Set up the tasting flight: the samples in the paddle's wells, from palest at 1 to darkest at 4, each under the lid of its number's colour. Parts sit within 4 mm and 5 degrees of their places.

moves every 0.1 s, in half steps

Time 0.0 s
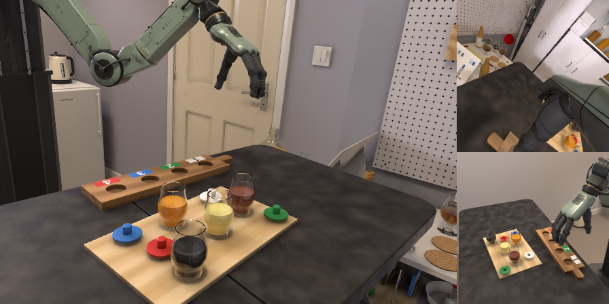C519 R511529478500600500580500440115t519487648i527625649m505626650r484626645e417525503

hold
R500504500
R500518500e500518500
R500536500e500536500
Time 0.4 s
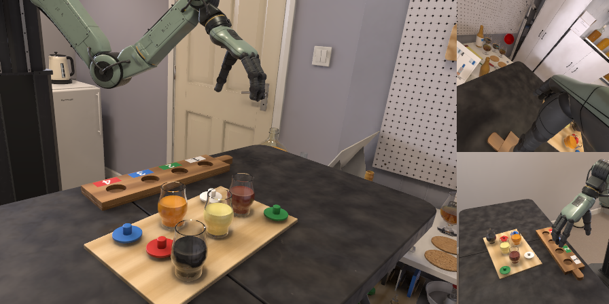C519 R510532478500600500580500440115t519487648i527625649m505626650r484626645e417527503

R500548500e498546501
R500550500e496546500
R500548500e496544500
R500540500e500540500
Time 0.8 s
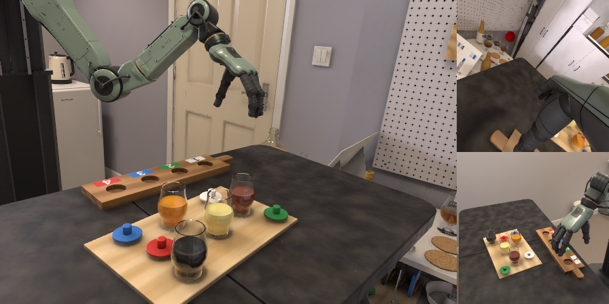C519 R511543478500600500580500440115t519487648i527625649m505626650r484626645e416537503

R500536500e502540499
R500530500e506538499
Re504522500
hold
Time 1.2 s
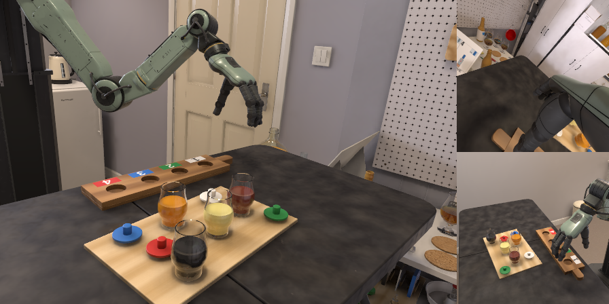C519 R511548478500600500580500440115t519487648i527625649m505626650r484626645e417544503

hold
hold
hold
hold
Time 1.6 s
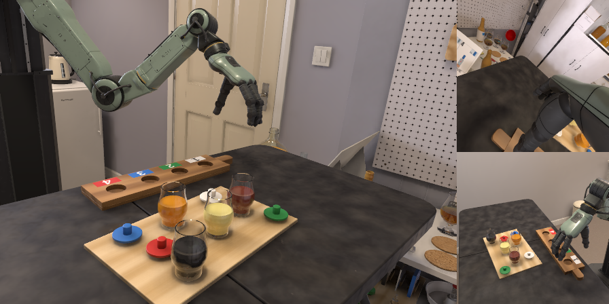C519 R511548478500600500580500440115t519487648i527625649m505626650r484626645e417544503

Rr500499500
Ri501500500m501500500r500479501
Ri503500500m502500500r500444487
Rm503500500r502428452
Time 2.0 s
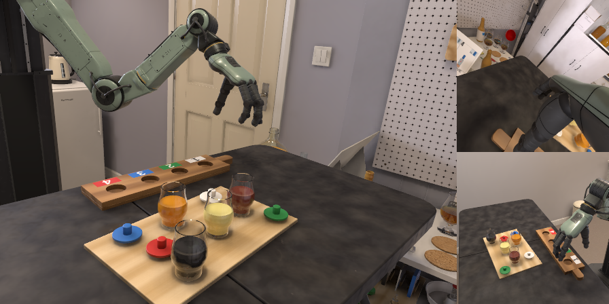C519 R511548478500600500580500440115t519487648i529625649m507626650r483582639e417544503

Rr503451440
Rr502482456
hold
Rr500499493
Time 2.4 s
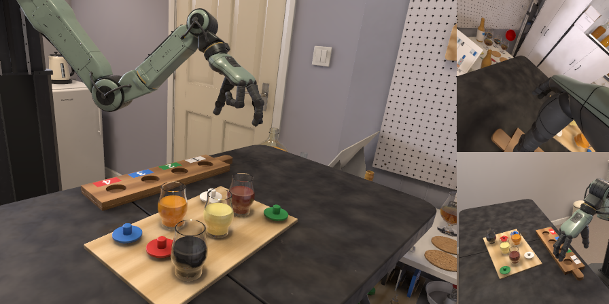C519 R511548478500600500580500440115t519487647i530625649m508626650r486548584e417544503

R499500498t500501501i500496501m500499500r500500495
R501500488500496500500t500505501i500493501m500495500
R508498474499492498500t500508501i500490500m500492500
R517496449499486498500t500510501i501490500m500490500
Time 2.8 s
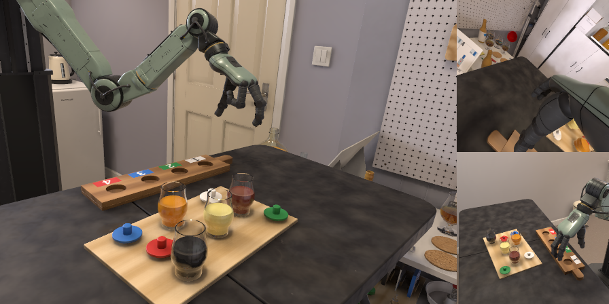C519 R511548475500600500582499443109t519491648i530617650m508621650r486548580e417544501

R522494422500478496500t500510501i501490500m500490500
R524496397499474492500i500495500m500489500
R522498378497472488500t500505499i500496500m500495500
R517498370497474484500t500503498i500498500m500495500
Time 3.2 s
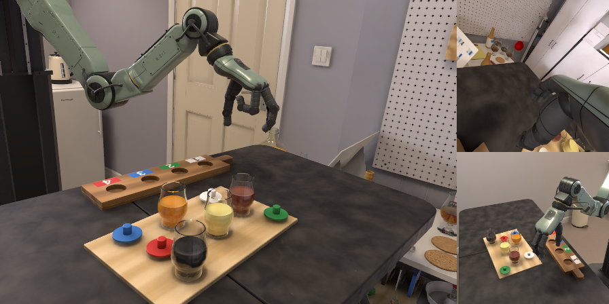C519 R517547451506600499592494462086t520503649i531607650m508608650r486548580e418540488

R509500367496478480500t500497500m500498500
R500500367495482478500t500508500i499493500m500492499r500500498
R492500368494486476500t500502500i500499500m500499500r501500500
R483496374491490475500t500501499
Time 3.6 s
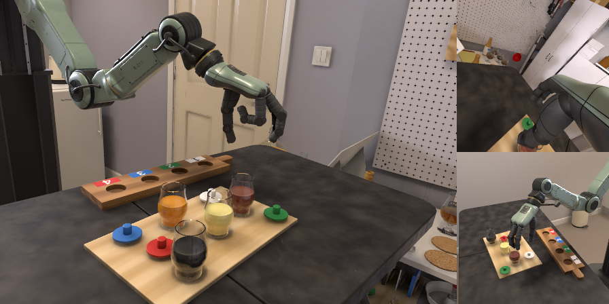C519 R518547422522598497594478475078t520507649i531604650m508604650r487548579e414537473

R478496383490494478500t500498500i500502500m500502501r500500501
R480510406492498482500t500501500i500501500m500501500
R483524433495500485500i500501500
R491532465
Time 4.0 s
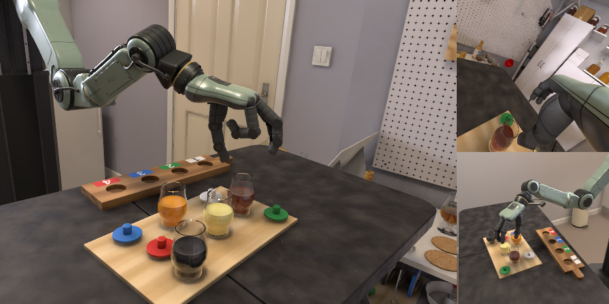C519 R514550403533594493591466478080t520506649i531606650m508606650r487548580e408536464

R496530486
R499518498
R500506500
hold
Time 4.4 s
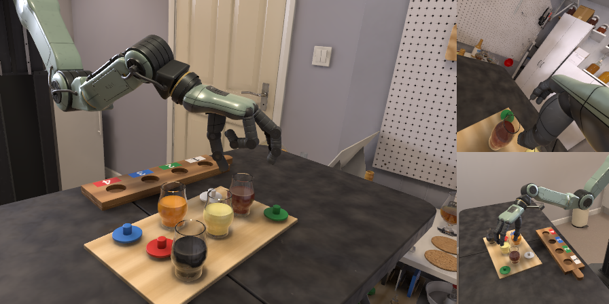C519 R514553402534594493591465478080t520506649i531606650m508606650r487548580e406537464

hold
hold
R499512507t500502500i500498500m500497500
R498526514498500501500t500503500i500496500m500495500
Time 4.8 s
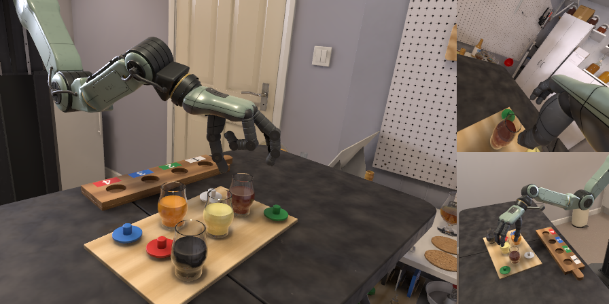C519 R514555403534594492591465478078t520507649i531605650m508604650r487548580e406538465

R496548521t500503500i500496500m500495500
R496564526t500503500i500496500m500495500
R498570521499500498500t500503500i500495500m500495500
R499566513t500503500m500495500
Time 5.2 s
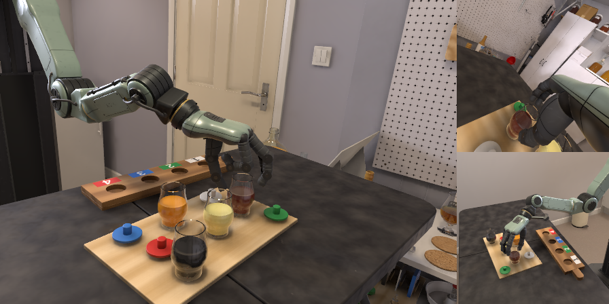C519 R513568408534594491591465478068t520511649i531599650m508597650r487548580e403543470

R500552504t500503500i500495500m500495500
R500536500t500503500i500495500m500495500
R500516500t500504500i500495500m500495500
Rt500504500i500495500m500495500
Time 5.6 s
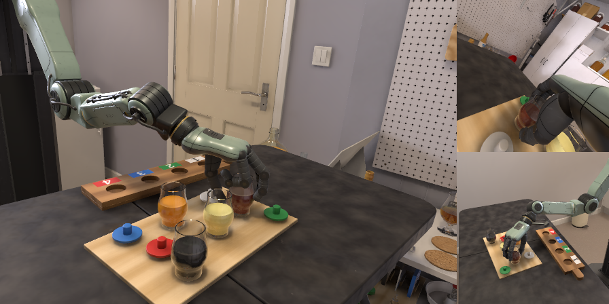C519 R513575408534594491591465478058t520515649i531593650m508591650r487548580e401544471

Rt500504500i500495500m500495500
Rt500504500i500495500m500495500
Rt500505500i500495500m500500499
Rt500501500i500499500m500499500
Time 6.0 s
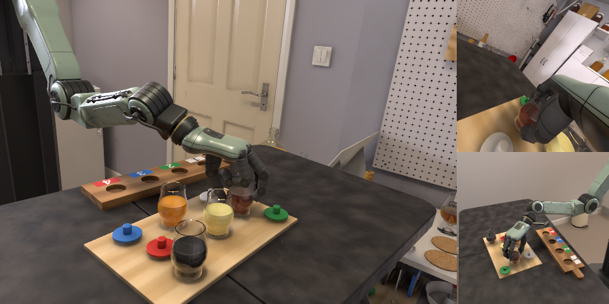C519 R513575408534594491591465478052t520518649i531588650m508589650r487548580e401544471

Rt500506499i500498499m500497499r500500499
Rt500511499i499495499m500493499r500500496
R498498501t500513498i499493499m500493498
R498486501r500500496
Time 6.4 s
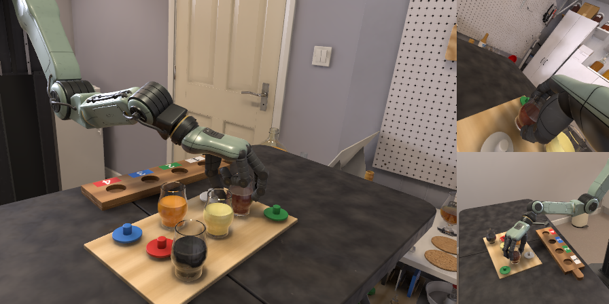C519 R513575408534594491591465478050t519519649i530588650m508588650r487548576e401545471

R498472501501498502500t501514498i500493499m500492498r500500497
R495450502r500500497
R486436508500500500500r500501497
R465440520500502500500
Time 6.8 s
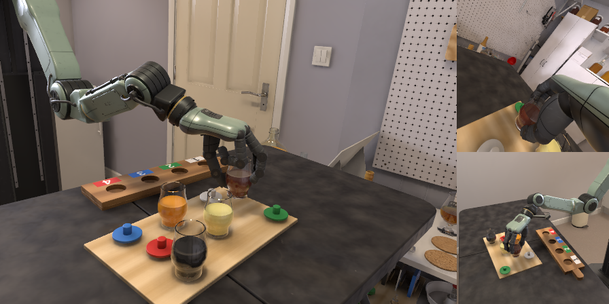C519 R511564409534594491591465479050t520519649i531587650m508587650r487549572e401544471

R441458530500504500500r500501497
R426478540500514500500
R419492545501522502500r500501497
R414504552503524501500
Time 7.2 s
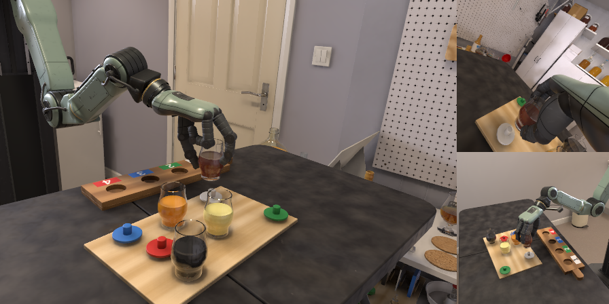C519 R494559418533594487588465468049t520519649i531587650m508587650r486550569e391553480

R408510554501522502500
R404514554501522502500r500502499
R403516552501524502500
R410520549501524502500
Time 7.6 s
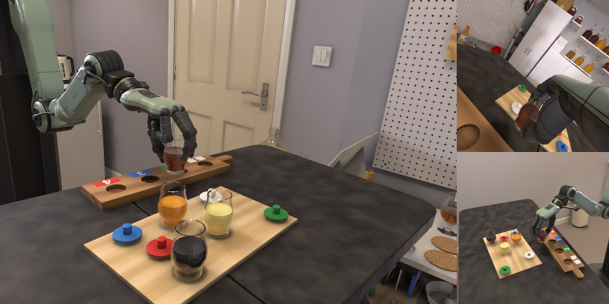C519 R473562430530594482581465452049t520519649i531587650m508587650r486552567e375563496

R421520544501522502500
R436520537501514502500
R446522531
R462524519
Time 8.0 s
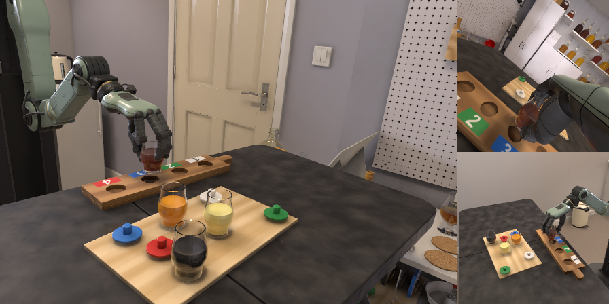C519 R459567437528594480576465446049t520519649i531587650m508587650r486552567e360566508

R482524508
R495516502
hold
hold
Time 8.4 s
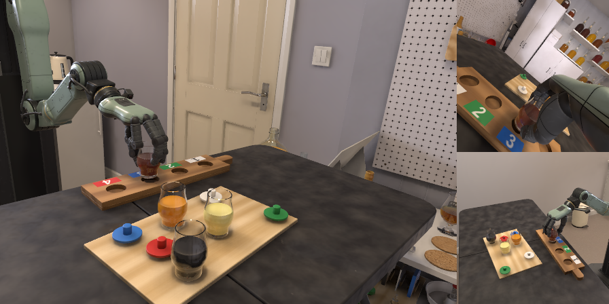C519 R458570438528594480577466446049t520519649i531587650m508587650r486552567e357566510

hold
hold
R500500500
R503504501
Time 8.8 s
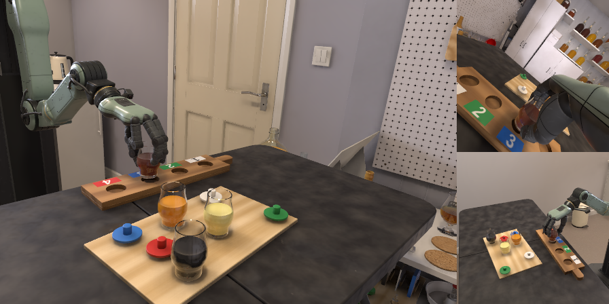C519 R458570438528594480577466446049t520519649i531587650m508587650r486552567e357566510

R504508500
R504508500
R502508499
R500510500
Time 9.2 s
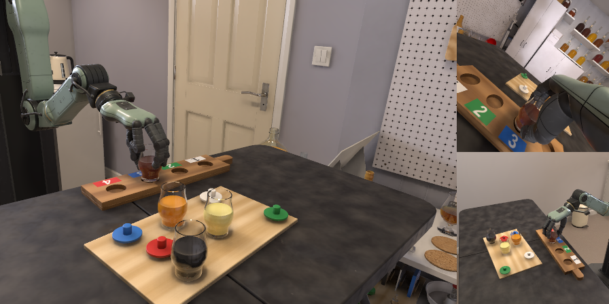C519 R459572438528594480577466446049t520519649i531587650m508587650r486552567e357566511

R498510501t502514498i499494499
R498508501
R500508500
R500510500
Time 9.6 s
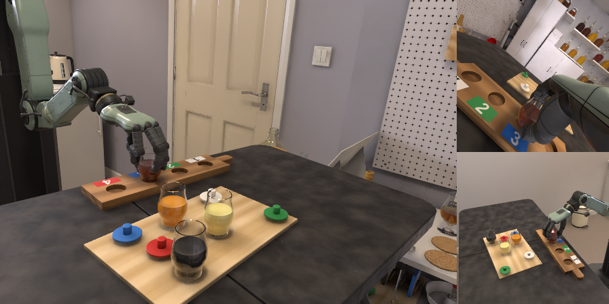C519 R459575438528594480577466446049t521518649i531587650m508587650r486552567e356566511

R500508500
hold
hold
R500502500t500509499i499496499m500496499
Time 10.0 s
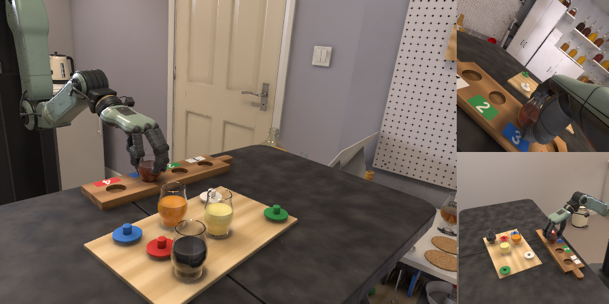C519 R459575438528594480577466446049t521519649i531587650m508587650r486552567e356566512

R500502500500498500500t500502500i500499500m500499500
R500502500500496500500t500499500i500501500m500501500
hold
Rt500499500i500501500m500501500
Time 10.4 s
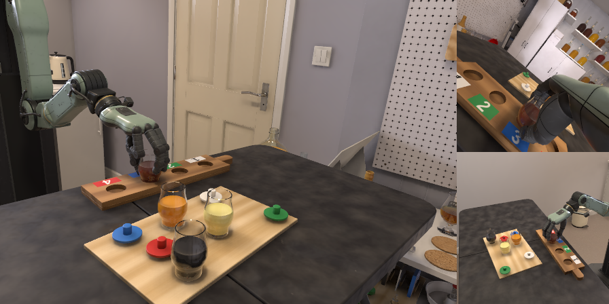C519 R459575438528594480577466447053t521517649i531589650m508589650r486552567e356566511

Rt500499500i500501500m500501500
Rt500496500i500504500m500504500
Rt499492500i500509500m500509500r500498504
R500496500t499488500i500511500m500512500r500497507
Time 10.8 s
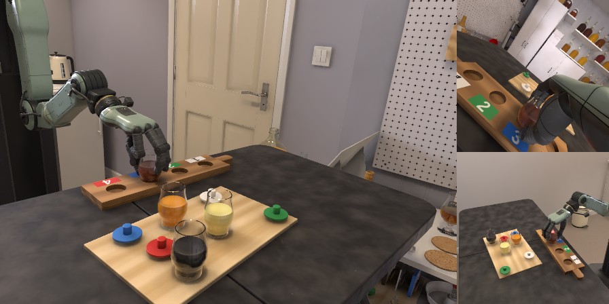C519 R459575438528594480578466447062t521514649i531596650m509595650r487551570e356566511

R500486500500504500500t498484499i500512500m500512500r500497508
R500468500t499485499m500508500r500499507
R502444499t500496500r500500505
R505430491t500504501r500500503
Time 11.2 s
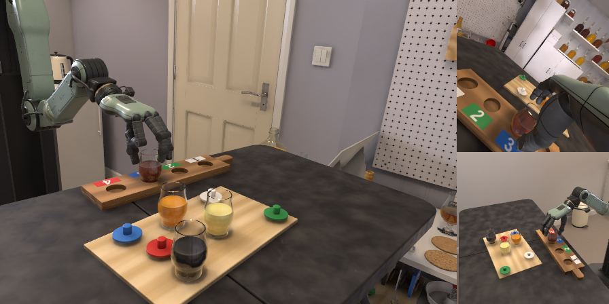C519 R459566437528594480576465446086t519500648i531605650m509605650r487549578e359566509

R508428474t500507501
R514436459500502500500t500505500
R519450445500506500500r500500501
R522466440500512500500
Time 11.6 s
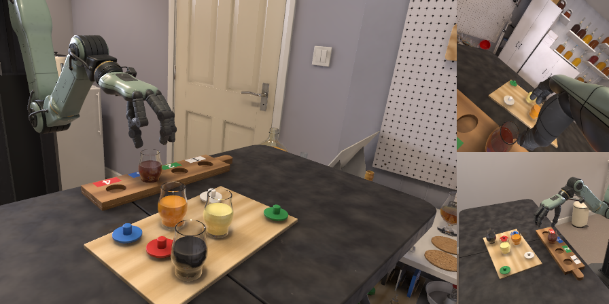C519 R462554427527594479575465443080t520506649i531605650m509605650r487549580e370564499

R520478443500522500500
R523484444498532501500
R527490438498536501500
R530494425497536499500
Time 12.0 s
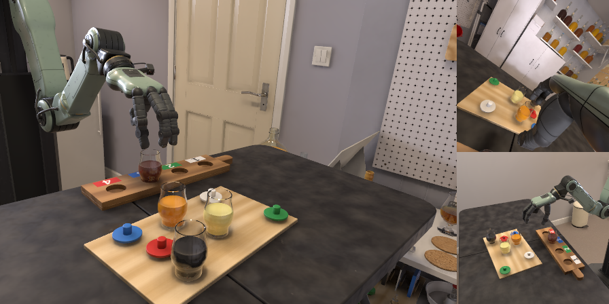C519 R467551415522594474562466429080t520506649i531605650m509605650r487549580e380561492

R533498413497536499500
R536502403497536499500
R539504400497536499500
R538504402498534501500
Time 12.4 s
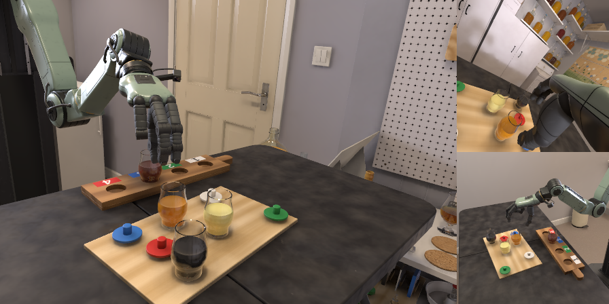C519 R475551391514594469537466414080t520506649i531605650m509605650r487549580e393553482

R536502408497534499500
R531504418497536499500
R527504429497536499500
R527502438497534499500
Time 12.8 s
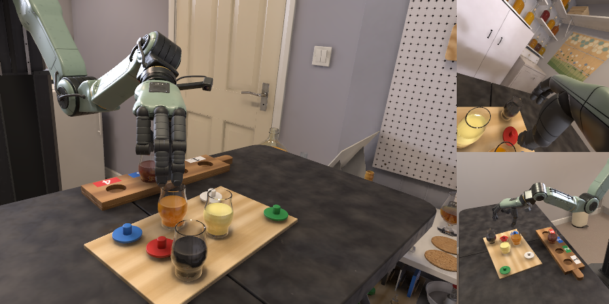C519 R481552374505594466513466407080t520506649i531605650m509606650r487549580e406542472

R524504441497526499500
R523506444497518499500
R521508445
R518510452498502501500
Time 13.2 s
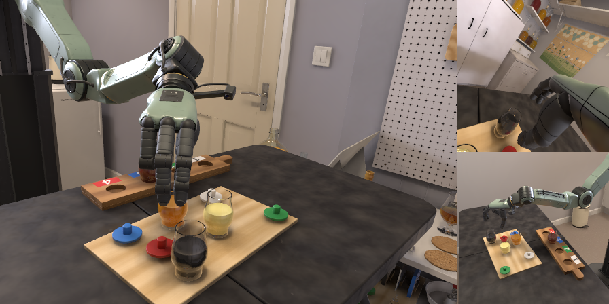C519 R486553361501594465502465406080t520506649i531605650m509606650r487549580e415530464

R509512470
R504510489
R502506499
hold
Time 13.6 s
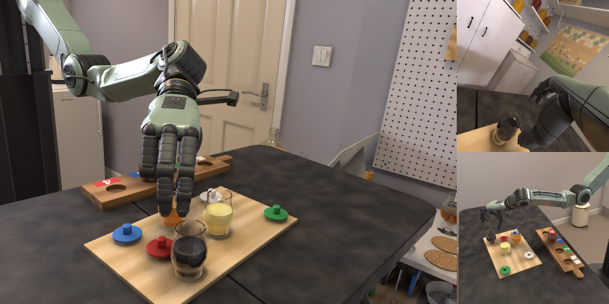C519 R487554358501594465502465406080t520506649i531605650m509606650r487549580e416526461

R500502500
hold
hold
hold
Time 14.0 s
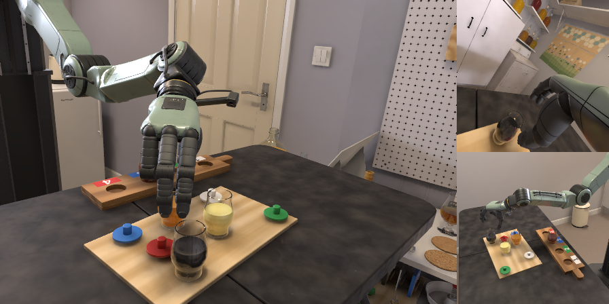C519 R487555358501594465502465406080t520506649i531605650m509605650r487549580e416527461

R504510500t500503500i500498500m500497500
R511524500t500505500i500495500m500495500
R519544498t500505500m500495500
R523558497t500505500i500495500m500495500
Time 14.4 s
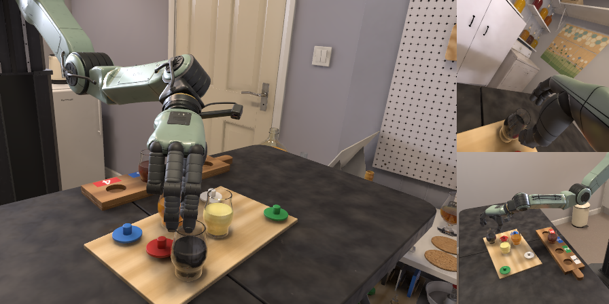C519 R490562358501594465502465406071t520511649i531601650m509601650r487549580e417525461

R518564496t500505500i500495500m500495500
R510560498t500504500i500495500m500495500
R503546501t500504500i500495500m500495500
R501530502t500504500i500495500m500495500
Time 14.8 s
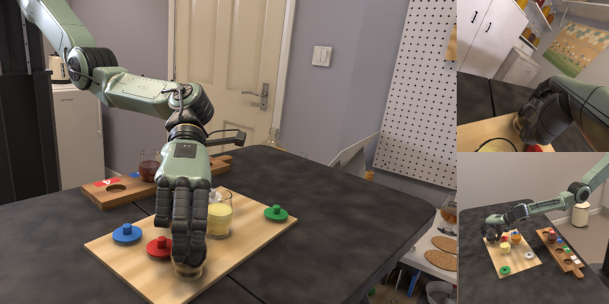C519 R492574358501594465502465406059t520516649i531594650m508594650r487549580e420522460

Rt500499500i500495500m500495500
R500504500i500495500m500495500
Ri500494500m500495500
Ri500494500m500495500
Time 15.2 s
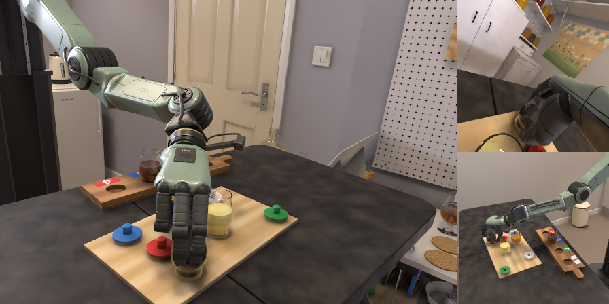C519 R492575357501594465502465407055t520514649i531588650m508588650r487549580e420522460

Rt500504500i500499500m500499500
Rt500508500i499498499m500498499r500500498
Rt500512499i499496499m500497498r500500496
Rt501512499i499494499m499495498
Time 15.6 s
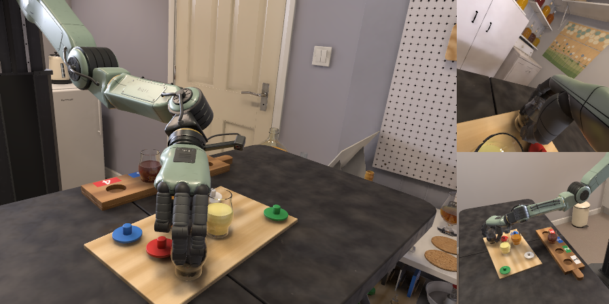C519 R492575358501594465502465406050t519518649i531588650m508588649r487549577e420522460

R500498500r500500496
R500486500502500499500t501513499i499492499m500492499r500500497
R500472500r500500497
R498446501r500501497
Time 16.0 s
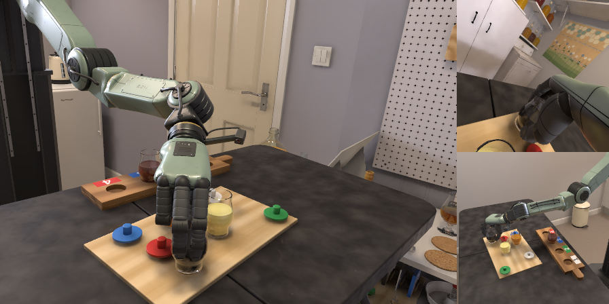C519 R492571358501594466502466406049t520517649i531586650m508586650r487549573e419522460

R494428507
R485428520t500515498m500495498r500501497
R473440534
R468454541500494500500r500501497
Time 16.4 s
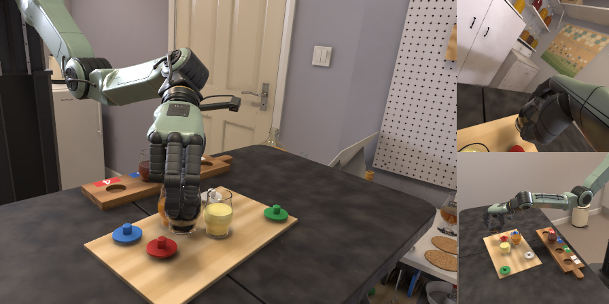C519 R488556363502594465503465406049t519518649i531586650m508586650r487550570e416528463

R466466546500488500500
R460478548501482502500
R457484552501478502500
R456486553500474500500
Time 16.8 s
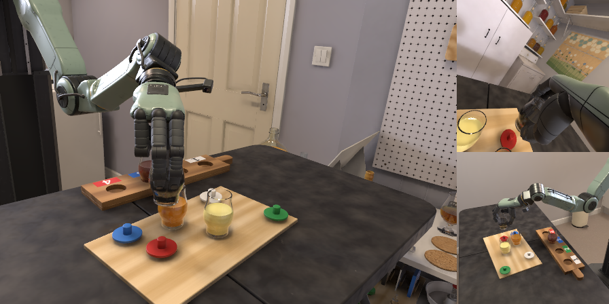C519 R479552374507594466517465408049t519518649i531586650m508586650r487551568e406541470

R452490559500472500500
R443494569501472502500
R438496578501472502500
R435498581502472499500
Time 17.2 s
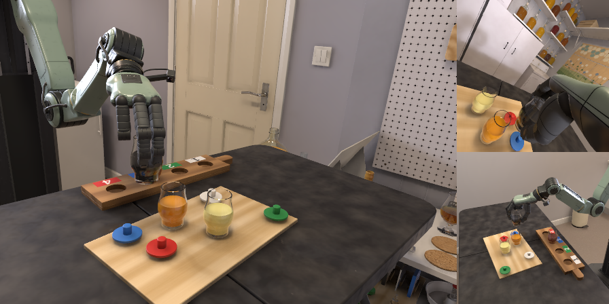C519 R467550390514593467536464414049t519518649i531586650m508586650r487551568e392553480

R435502581502470499500
R436504579501468502500
R440508573501466502500
R449512562503464501500
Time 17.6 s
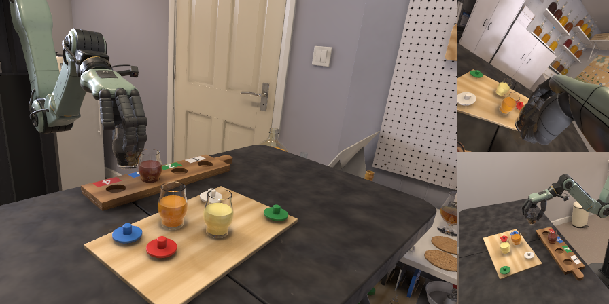C519 R454551407522593471557464426049t519518649i531586650m508586650r487551568e376561491

R456516553503470501500
R462522548503482501500
R467528543502492499500
R470536540
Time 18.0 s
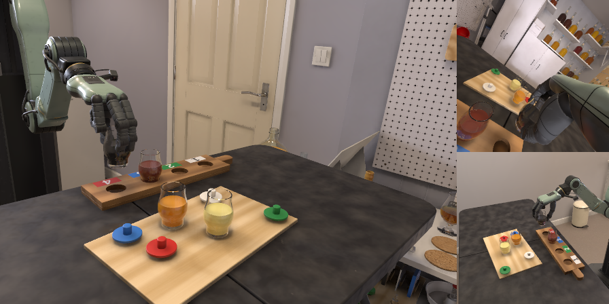C519 R447555416525593475565464433049t519518649i531586650m508586650r487551568e365565500

R473546534
R483554525
R491552515
R496540506
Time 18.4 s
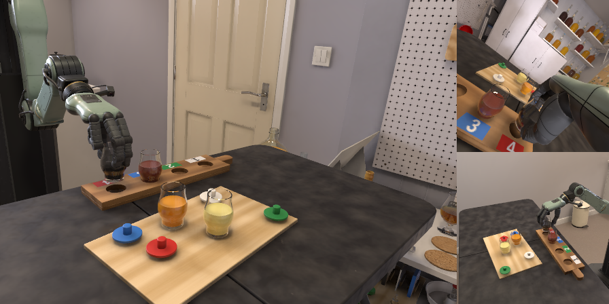C519 R443567422525594475565465433049t519518649i531586650m508586650r487551568e357566510

R498524501
hold
hold
hold
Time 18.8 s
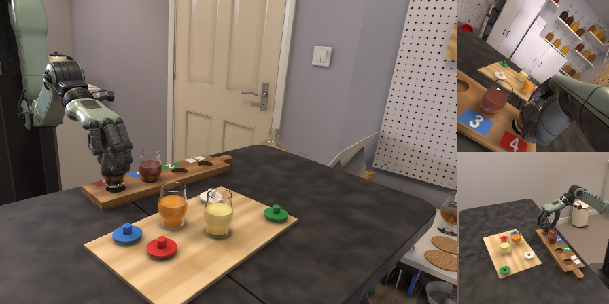C519 R443570422525594475565465433049t519518649i531586650m508586650r487551568e355566512

hold
hold
R500502500
R502504499
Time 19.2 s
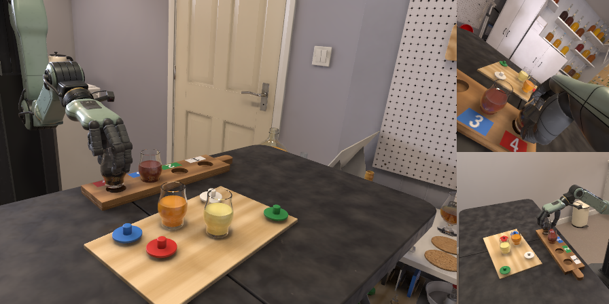C519 R443570422525594475565465433049t519518649i531586650m508586650r487551568e355566512

R502508499
R502508499t502515498i500494499m500495499r500501499
R502510499
R502510499
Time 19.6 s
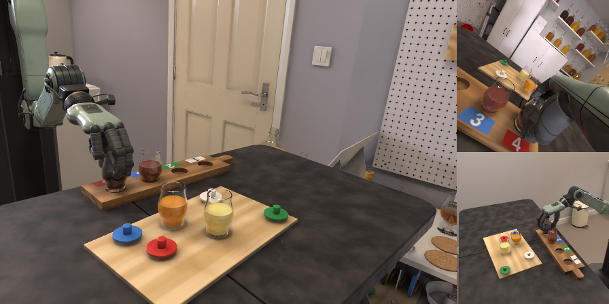C519 R443572422525594475565465433049t519518649i531586650m508587650r486552567e355566512

R500510500
R498510501
R500508500
R500508500
